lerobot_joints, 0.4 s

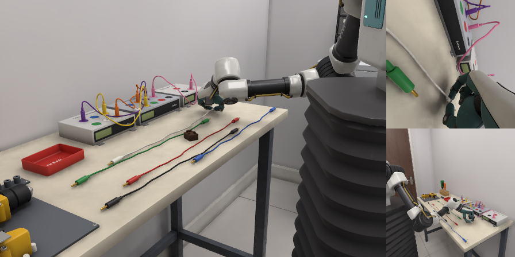R joints -8 37 97 -14 -76 34, 347 -567 10, -31 -51 -81, 83 -56 4, 0, tips 17 35 106, 20 57 108, 7 44 65, -10 43 58, -22 41 52. Torso joints 362. Base. Camera 357 710 390, 5 -94 -33, -100 -5 -1
{"j1.pos": -7.6, "j2.pos": 37.4, "j3.pos": 97.1, "j4.pos": -14.5, "j5.pos": -76.3, "j6.pos": 34.5, "grip.pos": 0, "thumb_x.pos": 17.2, "thumb_y.pos": 35.4, "thumb_z.pos": 106.0, "index_x.pos": 20.2, "index_y.pos": 57.2, "index_z.pos": 108.3, "middle_x.pos": 6.7, "middle_y.pos": 44.3, "middle_z.pos": 64.5, "ring_x.pos": -9.8, "ring_y.pos": 42.5, "ring_z.pos": 57.5, "little_x.pos": -21.8, "little_y.pos": 41.4, "little_z.pos": 52.1, "t1.pos": 362.0, "forward.pos": 0.0, "left.pos": 0.0, "turn_left.pos": 0.0}

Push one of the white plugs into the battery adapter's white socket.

{"j1.pos": -3.7, "j2.pos": 34.6, "j3.pos": 98.5, "j4.pos": -18.9, "j5.pos": -79.7, "j6.pos": 49.8, "grip.pos": 0, "thumb_x.pos": 18.4, "thumb_y.pos": 43.0, "thumb_z.pos": 102.0, "index_x.pos": 20.5, "index_y.pos": 48.2, "index_z.pos": 103.0, "middle_x.pos": 6.7, "middle_y.pos": 45.2, "middle_z.pos": 62.1, "ring_x.pos": -10.3, "ring_y.pos": 43.4, "ring_z.pos": 55.6, "little_x.pos": -21.6, "little_y.pos": 41.8, "little_z.pos": 51.2, "t1.pos": 362.0, "forward.pos": -0.1, "left.pos": 0.0, "turn_left.pos": 0.0}
